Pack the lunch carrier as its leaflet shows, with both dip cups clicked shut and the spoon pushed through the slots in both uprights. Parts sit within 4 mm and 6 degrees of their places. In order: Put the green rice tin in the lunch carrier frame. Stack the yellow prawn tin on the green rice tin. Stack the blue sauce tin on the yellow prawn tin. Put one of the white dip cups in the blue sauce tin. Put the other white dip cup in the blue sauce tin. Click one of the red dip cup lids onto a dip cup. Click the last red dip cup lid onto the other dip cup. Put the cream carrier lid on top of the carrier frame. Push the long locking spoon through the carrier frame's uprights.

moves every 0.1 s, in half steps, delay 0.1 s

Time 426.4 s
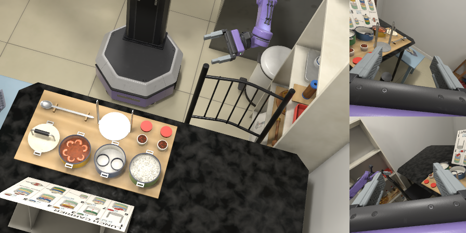C563 R467801521568509427427523435094e381835617 L576851496405513473471485595094e643860592

hold
R500496500 L500496500
R500484500e500484500 L500484500e500484500
R500468500e500468500 L500468500e500468500
R500450500e500452498 L500450500e500452500
R500436502e500444496 L500436500e500444498
R500432500e500440496 L500432500e500440498
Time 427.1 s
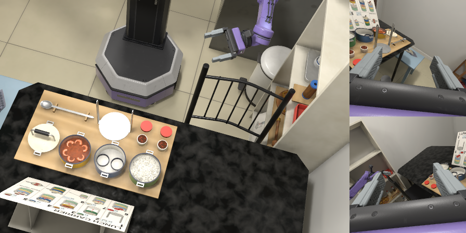C563 R467796521568509427427523435094e381829617 L576846496405513473471485595094e644854591

R500434500e500440496 L500434500e500438500
R500438500e500438498 L500438500e500438500
R500440500e500438502 L500440500e500438500
R500438500e500438502 L500438502e500440500
R500442500e500442502 L500442500e500442500
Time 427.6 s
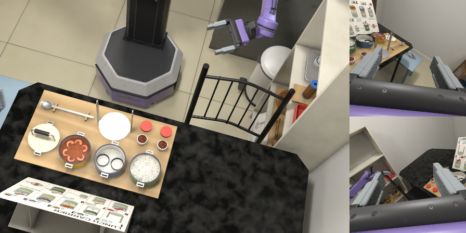C563 R467783521568509427427523435094e381817617 L576833496405513473471485595094e644841591

R500444500e500444502 L500444500e500444500
R500452500e500446504 L500452500e500446502
R500464500e500454508 L500464500e500454502
hold
hold
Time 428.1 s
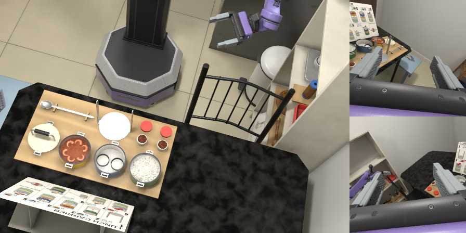C563 R467773521568509427427523435094e381807617 L576823496405513473471485595094e644832591

hold
hold
hold
B504500500
B514500501
B526500502
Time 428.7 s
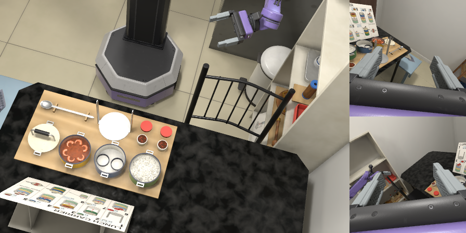C563 R467772521568509427427523435094e380806615 L576822495405513473471485595094e643831589

B537500503
B546500504
B554500505
B560500505
B564500505
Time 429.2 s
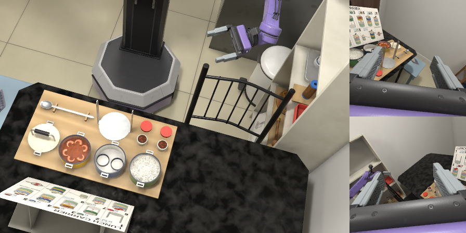C563 R463773496569509428428523435094e375806588 L572823473405513472470485594094e638831566

B566500506
B566501506
B563501505
B559500503
B552500502
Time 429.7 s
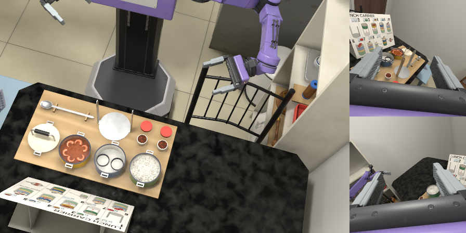C563 R458773460570509429430523433094e368806552 L568823439406513470468485593094e632831534

B544500504
R500498506 B534500504
B524500502
B512500501
hold
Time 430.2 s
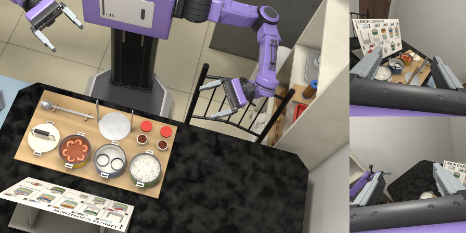C563 R455773441571509430430524432094e365806534 L565823420406513469467484593094e629831519

hold
hold
hold
hold
hold
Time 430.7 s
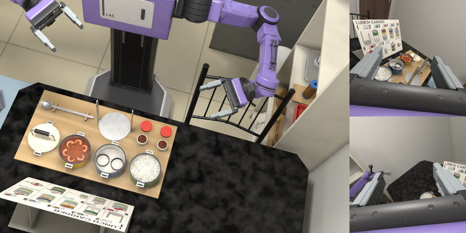C563 R455773442571509430430523432094e365806534 L565823421406513469467485593094e629831520

hold
hold
E495510
E482534
E467562
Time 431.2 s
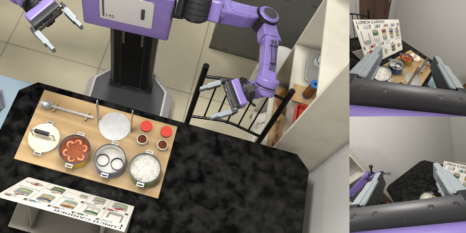C563 R455773442571509430430523432094e365806534 L565823421406513469467485593094e629831520

E458579
E461574
E474549
hold
hold
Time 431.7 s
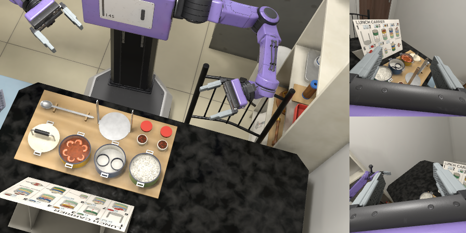C563 R455773442571509430430523432094e365806534 L565823421406513469467485593094e629831520

hold
hold
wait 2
R497514494502502502500 L493516491502496498500
R496534488503506504500 L483534480503490494500
R493564479505510505500 L469562464504482487500
